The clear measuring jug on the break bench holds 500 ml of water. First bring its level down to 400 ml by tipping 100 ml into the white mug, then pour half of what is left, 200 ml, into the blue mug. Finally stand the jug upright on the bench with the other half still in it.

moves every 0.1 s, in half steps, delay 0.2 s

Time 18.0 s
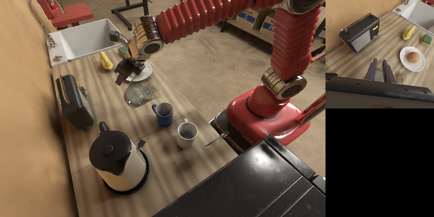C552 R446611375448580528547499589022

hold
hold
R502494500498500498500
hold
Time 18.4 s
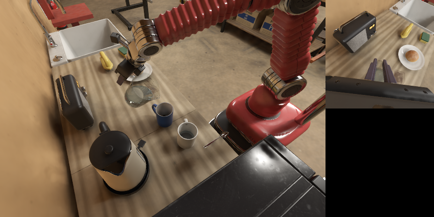C552 R447613376448580529548499588022

R502496500498500496500
hold
hold
R502494500
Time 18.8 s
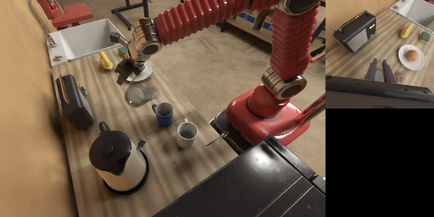C552 R447613376449581529548499588022

hold
hold
hold
R504496498500500500500
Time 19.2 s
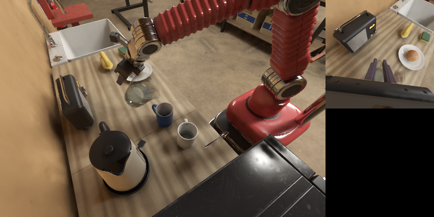C552 R447613376449581529548499588022

R506498497500500504500
R512496497505500508500
R516494495507500511500
R517494492507500513500
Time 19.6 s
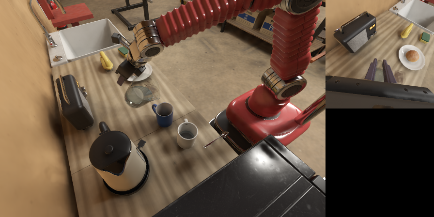C552 R448613376445578531548499588022

R517490492509500515500
R517486492509502513500
R513480493507500513500
R510480495505500510500
